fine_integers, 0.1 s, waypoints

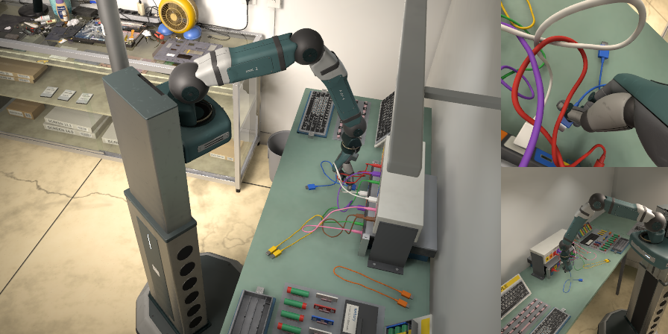R 508 -302 51, 27 -54 -80, -36 71 -60, 0, tips 52 49 116, 21 46 120, 5 40 64. Base. Camera -527 -981 1255, 46 56 -69, 77 -63 0
50782,-30202,5139,-6610,27692,-9269,0,5223,4868,11569,2064,4555,11952,521,4009,6420,0,0,0

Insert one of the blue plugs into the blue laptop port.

51388,-30796,6026,-7588,27234,-9120,85,3899,5400,11745,2129,4396,11798,619,4106,6501,6,0,-4
